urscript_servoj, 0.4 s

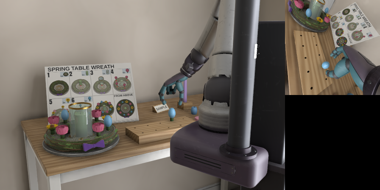R joints 71 29 27 108 37 39 -100, 424 -250 922, 0 0 -100, 92 40 0, 54, tips 15 12 125, 24 81 125, 7 82 125, -10 40 66, -21 39 60. Torso joints 647. Base. Camera -348 844 1273, 64 -74 -23, -76 -65 -1
servoj([1.2418, 0.5083, 0.4695, 1.8817, 0.6398, 0.6888, -1.7399])
rq_move(110)
set_thumb([0.015, 0.012, 0.125])
set_index([0.024, 0.081, 0.125])
set_middle([0.007, 0.082, 0.125])
set_ring([-0.010, 0.040, 0.066])
set_little([-0.021, 0.039, 0.060])
set_torso([0.647])
set_base([0.000, 0.000, 0.0000])

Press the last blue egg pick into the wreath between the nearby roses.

servoj([1.2449, 0.5956, 0.4806, 1.8976, 0.6550, 0.6024, -1.8047])
rq_move(146)
set_thumb([0.015, 0.019, 0.125])
set_index([0.024, 0.073, 0.125])
set_middle([0.007, 0.073, 0.126])
